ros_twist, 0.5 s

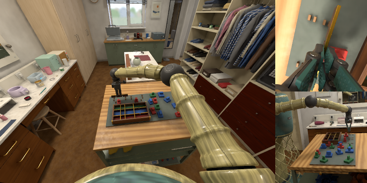R 832 256 97, 1 -1 -100, -97 -22 -1, 4. Base. Camera 136 8 720, 77 7 -64, 9 -100 0

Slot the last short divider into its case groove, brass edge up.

twist: {linear: {x: -0.099, y: -0.145, z: 0.088}, angular: {x: -0.02, y: 0.00, z: 0.92}}
gripper: {position: 0.000}
cmd_vel: {linear: {x: 0.000, y: 0.000}, angular: {z: 0.000}}
